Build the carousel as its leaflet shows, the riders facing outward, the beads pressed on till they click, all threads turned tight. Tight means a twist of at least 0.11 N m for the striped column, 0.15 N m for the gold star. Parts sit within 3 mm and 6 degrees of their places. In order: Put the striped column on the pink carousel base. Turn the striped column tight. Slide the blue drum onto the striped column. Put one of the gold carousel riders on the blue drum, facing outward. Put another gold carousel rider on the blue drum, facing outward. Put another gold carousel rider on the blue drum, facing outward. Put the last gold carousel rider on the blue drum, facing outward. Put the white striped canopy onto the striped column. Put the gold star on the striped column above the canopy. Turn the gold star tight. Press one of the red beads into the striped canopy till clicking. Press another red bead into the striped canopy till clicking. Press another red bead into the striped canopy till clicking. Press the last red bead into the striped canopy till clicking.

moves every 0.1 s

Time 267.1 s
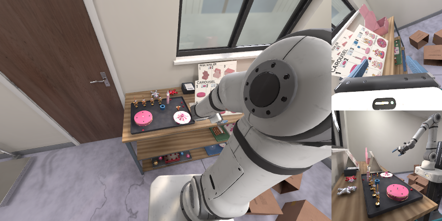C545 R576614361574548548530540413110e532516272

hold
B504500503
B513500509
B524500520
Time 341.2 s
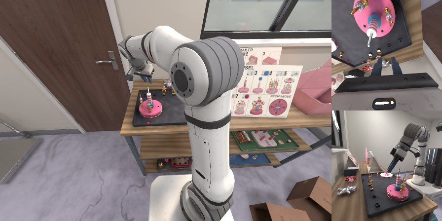C545 R473586399517588544407499538026e512523296

R542514535500504500500
R538513531500504500500
R530510525501503500500
R521507518500503500500
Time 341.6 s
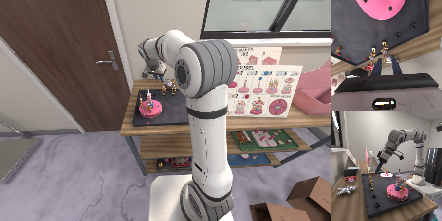C545 R487591411519589542409499542026e514525303

R511503509
hold
hold
hold
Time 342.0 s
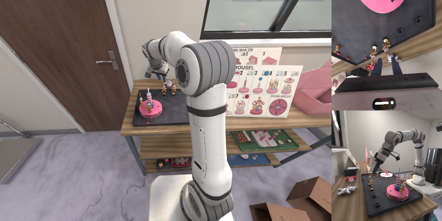C545 R491592415520589542410499544026e515526305

hold
R501508503
R503516507
R505521509
R505519509501500499500
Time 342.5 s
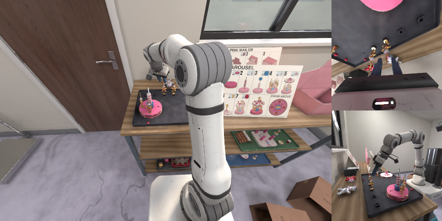C545 R492598417520589542410499544026e515527307

R504516507
R503515507
R502509504
hold
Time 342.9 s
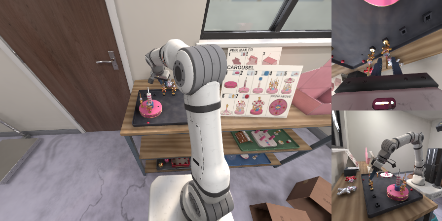C545 R494603419520588543410500544026e514529310

hold
hold
hold
R500500500500500500474
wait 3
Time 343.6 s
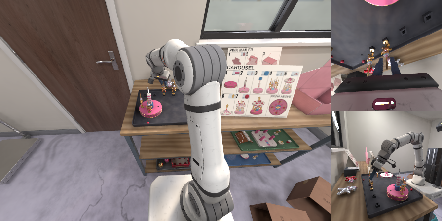C545 R494603420520588543410499544015e514529310

hold
hold
hold
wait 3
R500493500
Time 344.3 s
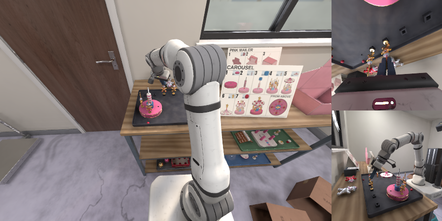C545 R494603419520588543410499544004e514529310

R500486500
R500479499500498501500
R499477496500496500500
R497478488500486500500
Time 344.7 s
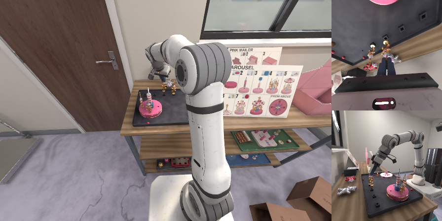C545 R493595419519588544408499540004e515527308

R494482478500474500500
R492489469500463500500
R490496463500457500500
R489501460499455500500
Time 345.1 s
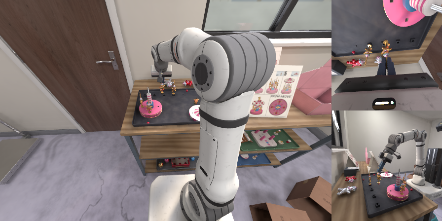C545 R490592406495588548401500489004e521521294

R490501458499454500500
R490501458499453500500
R490501458499454500500
R490501460499457500500
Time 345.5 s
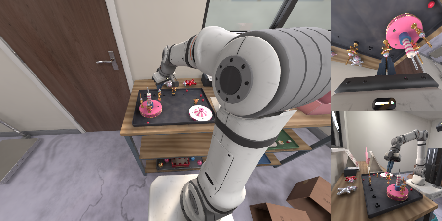C545 R486592389469588535426501433004e527517282

R492502463499461500500
R495506474499472500500
R497510485499484501500
R498509494500493500500
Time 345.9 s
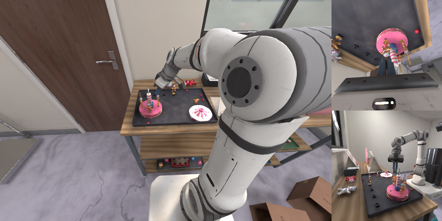C545 R484595380459588523453501412004e528517279

hold
hold
hold
hold
R500500501
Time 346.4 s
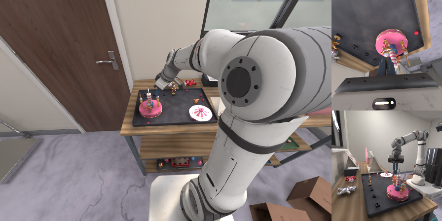C545 R484596380459588523453501411004e528517280

hold
R500501501
R501502500
R501503500
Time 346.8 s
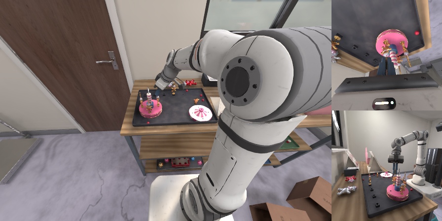C545 R484596380459589523453501411004e528517280

R500503500
R500504500
R500504500
hold
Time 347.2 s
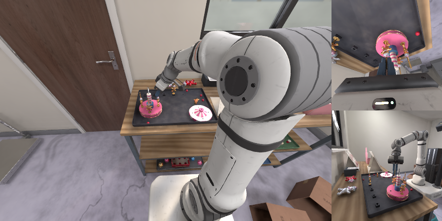C545 R484598380459588523454501411004e528517281

hold
R500500500
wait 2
R500504500
R500507500
R500506500
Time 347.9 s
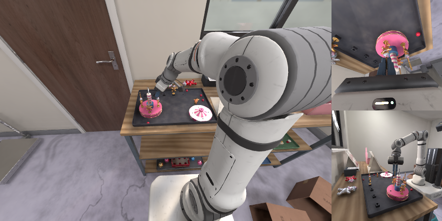C545 R484599380459589523453501412004e528517281

hold
hold
R500502500499500500522
hold
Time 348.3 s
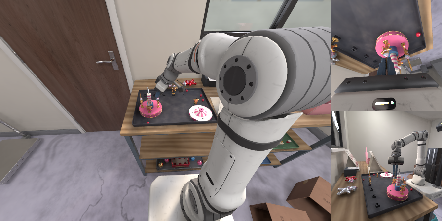C545 R484599380459588523453501412005e528517281

hold
hold
hold
hold
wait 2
